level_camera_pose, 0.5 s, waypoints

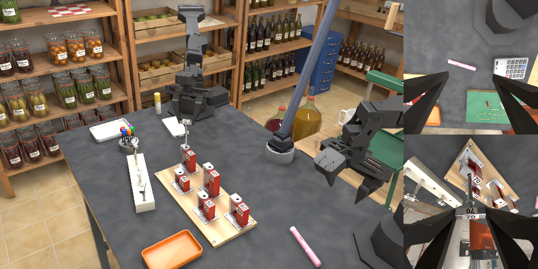R -45 535 888, -12 84 -53, 98 1 -20, 39. L 327 522 561, 0 100 1, 54 0 -84, 66. Camera 733, 0 55 84, 100 -1 0
R489634472488584447598501480039 L582631390500600501554500416066

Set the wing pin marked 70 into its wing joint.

R489637472488583446598501480029 L582631390500600500554500416066
